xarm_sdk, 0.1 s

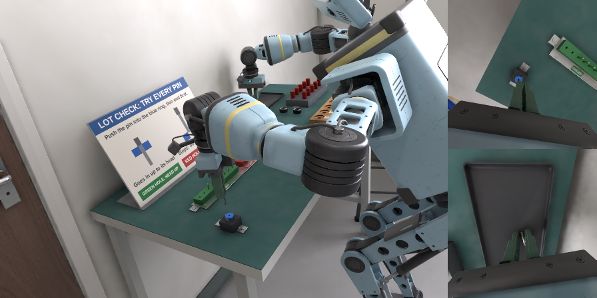R 674 -242 16, 1 0 -100, 97 24 1, 12. L 324 518 99, -1 0 -100, 35 -94 0, 3. Base. Camera -161 1093 575, 56 -71 -44, -82 -55 -16
right.set_servo_cartesian([673.7, -241.6, 16.1, 179.4, 0.3, 104.0])
right.set_gripper_position(94)
left.set_servo_cartesian([324.1, 517.9, 98.9, -179.8, 0.4, 20.7])
left.set_gripper_position(26)
base.move(0.0, 0.0, 0.0)

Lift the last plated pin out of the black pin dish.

right.set_servo_cartesian([674.0, -241.4, 14.7, 179.4, 0.3, 104.0])
right.set_gripper_position(95)
left.set_servo_cartesian([361.9, 497.1, 100.9, -179.8, 0.4, 23.2])
left.set_gripper_position(0)
base.move(0.1, 0.0, 0.0)
